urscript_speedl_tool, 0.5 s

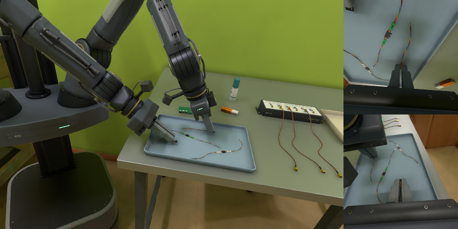R 26 391 510, 81 56 -16, -20 0 -98, 4. L 154 390 569, 46 89 -3, 6 0 100, 4. Camera 416, 4 53 85, 100 -8 0

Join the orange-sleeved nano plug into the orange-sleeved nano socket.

speedl(in_tool([0.074, 0.026, -0.101, -0.08, 0.00, 0.06]), a=5) # right
rq_move(255) # right
speedl(in_tool([-0.031, -0.017, -0.085, -0.25, 0.01, -0.49]), a=5) # left
rq_move(255) # left
